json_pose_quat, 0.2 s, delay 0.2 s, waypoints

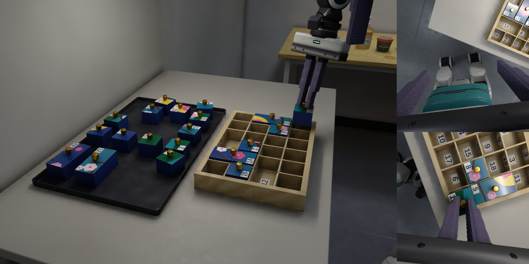R 189 -444 112, 19 12 -97, 55 -84 0, 13. L 301 -53 362, 0 0 -100, 0 -100 0, 128. Base. Camera 614 337 484, -16 -86 -48, -98 18 -1
{"right": {"position": [0.189, -0.444, 0.112], "rotation": [0.031, -0.952, -0.283, -0.108], "gripper": 0.013}, "left": {"position": [0.301, -0.053, 0.362], "rotation": [0.001, 1.000, 0.001, 0.000], "gripper": 0.128}, "base": [0.000, 0.000, 0.000]}

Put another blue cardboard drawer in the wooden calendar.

{"right": {"position": [0.188, -0.444, 0.107], "gripper": 0.000}}
